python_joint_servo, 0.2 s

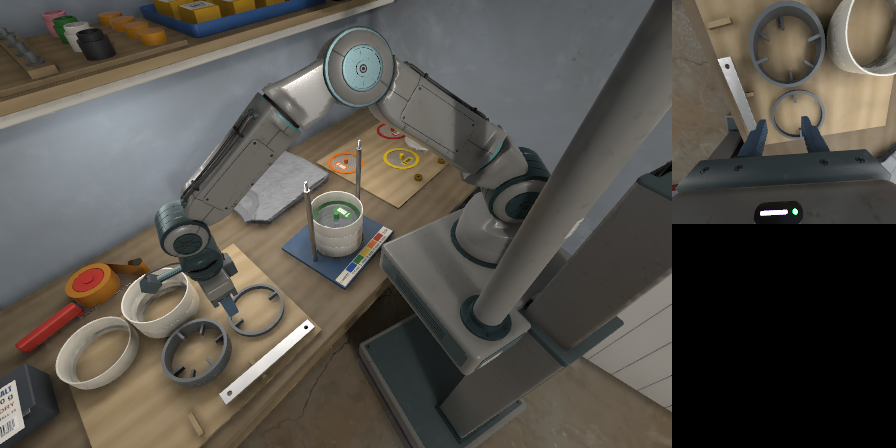R joints -58 50 28 82 -26 55 -8, 211 575 162, 0 -2 -100, 98 19 -1, 48. Torso joints 595. Base. Camera -195 511 736, 62 -30 -73, -47 -88 -3
arm.servo_j([-1.009, 0.874, 0.491, 1.438, -0.457, 0.959, -0.145])
arm.gripper.move(0.048)
torso.move(0.595)
base.move(0.000, 0.000, 0.000)

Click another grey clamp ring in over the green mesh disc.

arm.servo_j([-1.067, 1.031, 0.505, 1.209, -0.501, 1.029, -0.287])
